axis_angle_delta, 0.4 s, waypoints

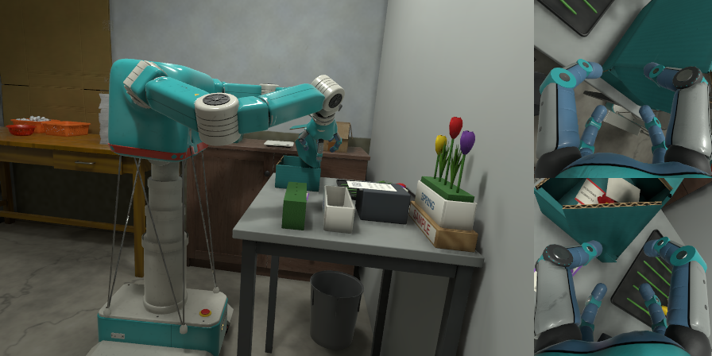R 540 -184 923, 4 68 -73, 100 -5 1, 62, tips 0 -38 123, 38 0 123, 0 38 123, -38 0 123. L 564 104 928, -8 -68 -73, -8 -72 69, 62, tips 0 38 123, 38 0 123, 0 -38 123, -38 0 123. Base. Camera 444 -1220 1043, -5 98 -21, 100 7 6

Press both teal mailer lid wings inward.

right position: 0.1 1.7 -0.1; rotation: 0.24 0.97 -0.05 0.5; gripper: 6.2; thumb: 0.0 0.0 0.0; index: 0.1 0.0 0.0; middle: 0.0 0.0 0.0; ring: 0.0 0.0 0.0
left position: -0.7 -2.0 -0.2; rotation: 0.01 0.10 -1.00 0.5; gripper: 6.2; thumb: 0.0 0.0 0.0; index: 0.0 0.0 0.0; middle: 0.0 0.0 0.0; ring: 0.0 0.0 0.0
base: 0.0 0.0 0.0
